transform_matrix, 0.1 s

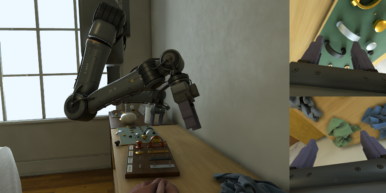R 284 -480 299, 21 -39 -90, 42 86 -27, 94. L 302 461 101, -17 1 -99, -87 -47 14, 62. Base. Camera 87 -1114 448, 9 99 -9, 100 -9 -3
right matrix: -0.881 0.424 0.209 0.284 0.323 0.863 -0.388 -0.480 -0.345 -0.274 -0.898 0.299; gripper: 0.094
left matrix: 0.459 -0.873 -0.167 0.302 -0.885 -0.466 0.007 0.461 -0.083 0.144 -0.986 0.101; gripper: 0.062
base: 0.000 0.000 0.000

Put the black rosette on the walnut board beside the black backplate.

right matrix: -0.881 0.424 0.210 0.284 0.323 0.864 -0.387 -0.480 -0.345 -0.273 -0.898 0.299
left matrix: 0.622 -0.760 -0.186 0.277 -0.772 -0.635 0.012 0.512 -0.127 0.136 -0.982 0.098
